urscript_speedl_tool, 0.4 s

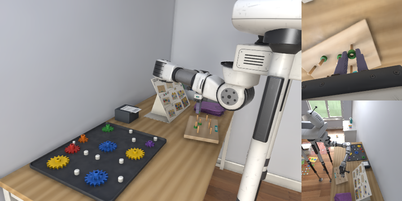R 325 465 1228, 0 100 0, 49 0 87, 21. Base. Camera 553, 2 32 95, 100 -5 0

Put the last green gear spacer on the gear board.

speedl(in_tool([-0.001, 0.001, 0.012, 0.00, 0.00, 0.00]), a=5)
rq_move(255)
set_base([0.000, 0.000, 0.000])
